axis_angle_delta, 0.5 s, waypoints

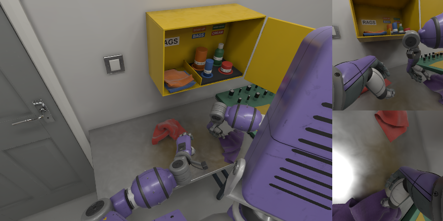R 494 -303 42, -42 -49 -76, 81 17 -56, 34, tips 15 22 125, 21 71 125, 4 72 125, -13 72 122. L 449 -92 133, 28 -57 -77, -90 13 -42, 40, tips 15 -19 124, 21 -74 125, 4 -74 125, -13 -75 122. Base. Camera 62 214 824, 65 -28 -70, -38 -92 2

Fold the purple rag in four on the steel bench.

right position: -0.8 -0.9 -1.5; rotation: 0.39 0.69 0.61 0.2; gripper: 3.4; thumb: 0.0 0.0 0.0; index: 0.0 0.0 0.0; middle: 0.0 0.0 0.0; ring: 0.0 0.0 0.0
left position: 0.0 0.0 0.0; gripper: 4.0; thumb: 0.0 0.0 0.0
base: 0.0 0.0 0.0
